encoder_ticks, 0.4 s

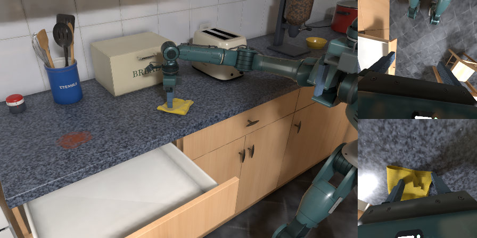R joints 56 80 -41 60 77 -100 -165, 375 -670 926, 0 -1 -100, -62 -78 1, 69. L joints 144 6 -102 78 -37 97 -110, 351 -30 1201, 0 0 -100, 0 100 0, 110. Torso joints 331. Camera 949 217 1503, -48 -69 -54, -82 57 -1
2688,2963,1577,2734,2926,906,167,69,3685,2115,887,2933,1629,3156,792,110,331

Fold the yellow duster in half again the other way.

2687,2967,1582,2724,2941,908,156,69,3685,2114,887,2931,1629,3157,792,110,331
